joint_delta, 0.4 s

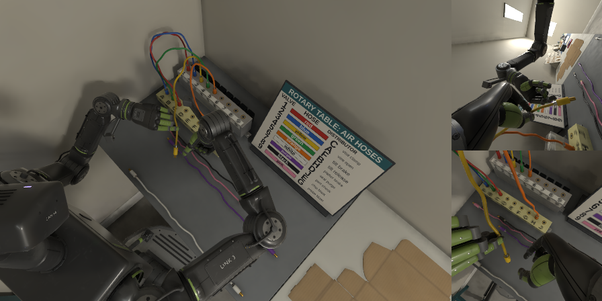R joints 79 23 -68 93 88 -93 80, 433 4 184, -61 35 -71, 76 1 -65, 12, tips 15 28 124, 16 65 126, 6 44 74, -10 40 66, -21 39 59. L joints 22 21 -3 117 88 -69 -68, 463 78 220, 55 -59 -59, 16 77 -62, 0, tips 16 -38 126, 16 -55 126, 6 -45 63, -10 -43 56, -22 -42 51. Torso joints 456. Base. Camera 178 -307 1034, 35 23 -91, 57 -82 1

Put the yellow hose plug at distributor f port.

R456516497562459596566500t501501500i499501500m500499500r500500501l500500500 L501500500500501500501500t501476491i504521491m500500500r500500500l500501501 T499 B500500500
